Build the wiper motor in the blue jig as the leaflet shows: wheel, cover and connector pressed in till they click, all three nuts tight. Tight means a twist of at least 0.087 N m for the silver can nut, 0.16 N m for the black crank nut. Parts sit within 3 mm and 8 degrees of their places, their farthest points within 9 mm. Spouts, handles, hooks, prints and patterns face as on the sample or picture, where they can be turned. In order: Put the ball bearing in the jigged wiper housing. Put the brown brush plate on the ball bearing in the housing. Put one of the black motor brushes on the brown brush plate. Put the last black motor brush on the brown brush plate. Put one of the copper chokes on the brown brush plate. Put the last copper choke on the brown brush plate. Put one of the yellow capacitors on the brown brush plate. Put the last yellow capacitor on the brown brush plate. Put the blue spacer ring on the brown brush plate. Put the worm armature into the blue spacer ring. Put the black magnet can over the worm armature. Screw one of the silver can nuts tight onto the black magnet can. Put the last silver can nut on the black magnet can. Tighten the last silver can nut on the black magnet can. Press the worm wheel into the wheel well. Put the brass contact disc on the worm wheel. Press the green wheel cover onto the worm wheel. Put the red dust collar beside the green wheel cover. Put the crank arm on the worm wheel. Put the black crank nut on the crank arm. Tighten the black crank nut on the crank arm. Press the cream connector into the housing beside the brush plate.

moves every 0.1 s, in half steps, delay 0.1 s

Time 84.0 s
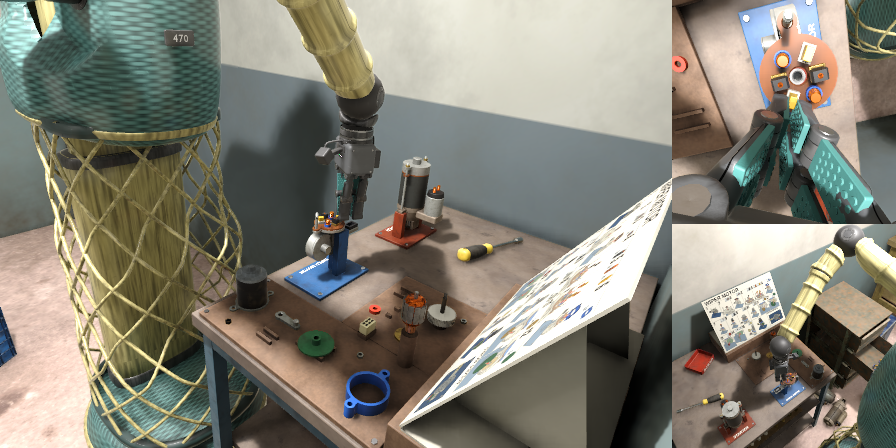C526 R513588446499600501468499595005e462455366

R500500500502500500504
R500498500
R497486504
R501470494498504498500
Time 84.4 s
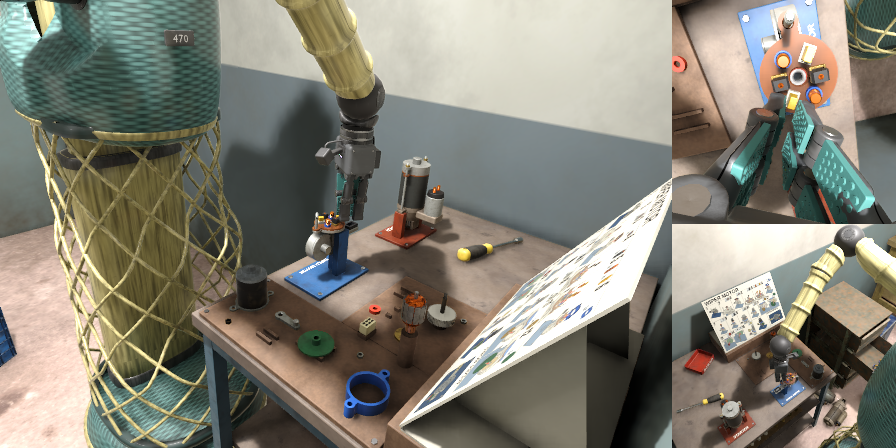C526 R513587445499600501468498595010e462455365

R503466462500514500500
R505470422500526500540
R509484390500538500540e442480447
R512496372500546500540
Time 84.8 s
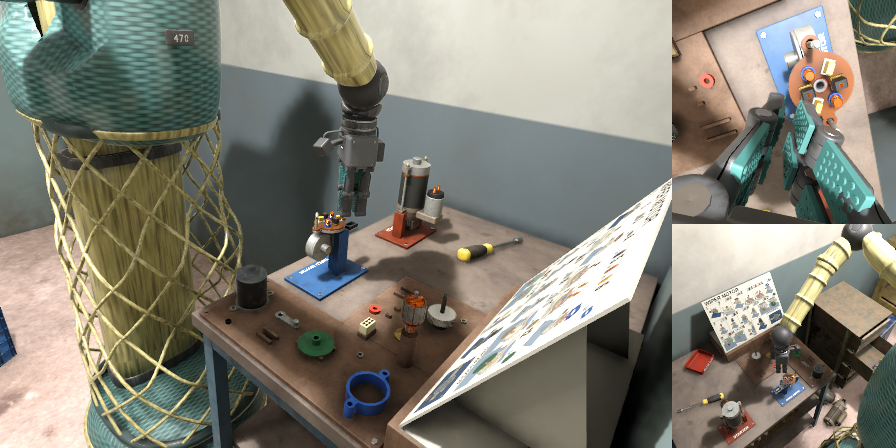C526 R514581431500600501485499599029e453450358

R513500368500548500540
R512500370498546500540
R512498370498546500540
R513500368498546502500
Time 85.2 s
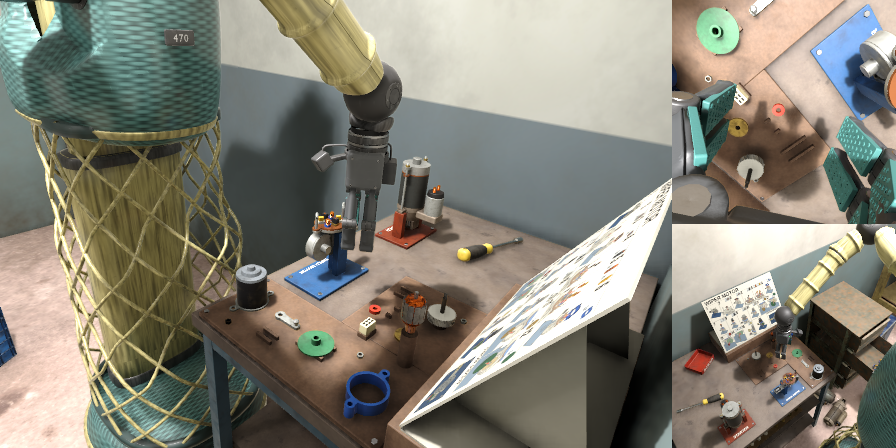C526 R516581399500600501524499597103e439450346

R511500368498546502500
R510500372498546500500
R510506382498542500500
R510516394498538500500
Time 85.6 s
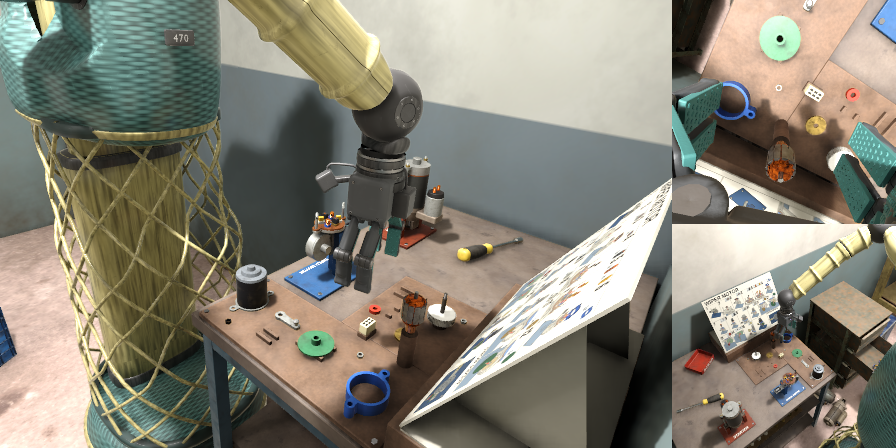C526 R518582372499600501554500584103e429452339

R510540410498532500500
R508564428498526500500
R504582456498516500500e516548499
R501586480e524550504
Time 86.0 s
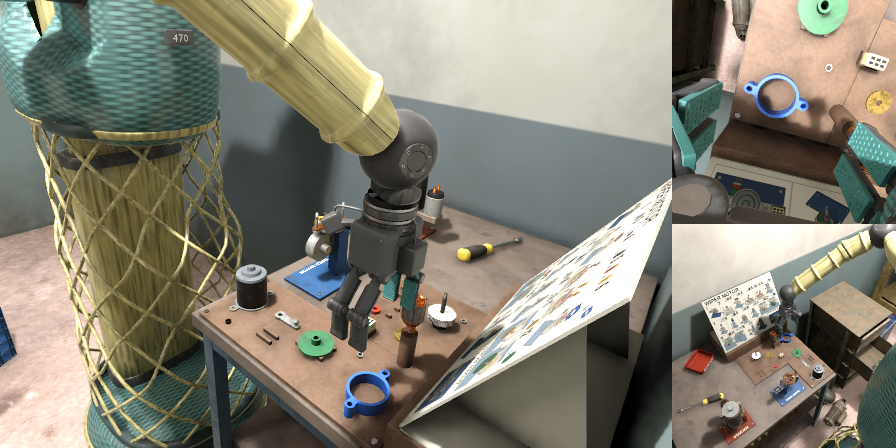C526 R519594359499600500567500574103e428461336

R501588496498502498500e527554507
R500584502
R501566504
R500544502
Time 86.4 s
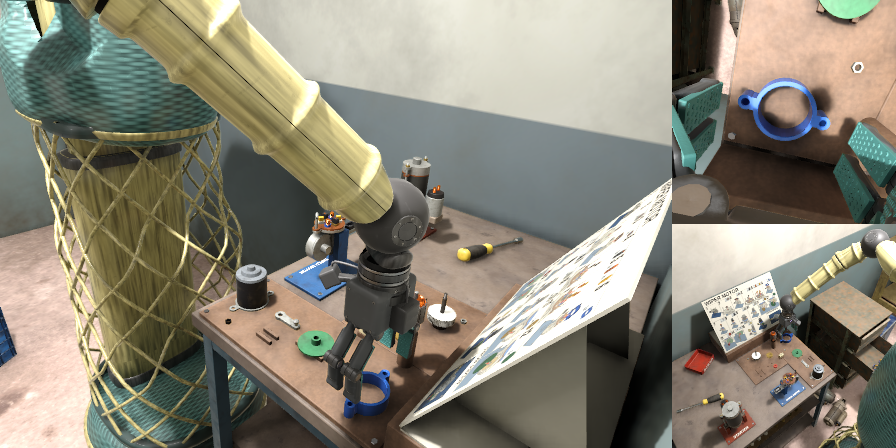C526 R519611359500600500568500573103e433472337

R500520500
R500506502
hold
hold
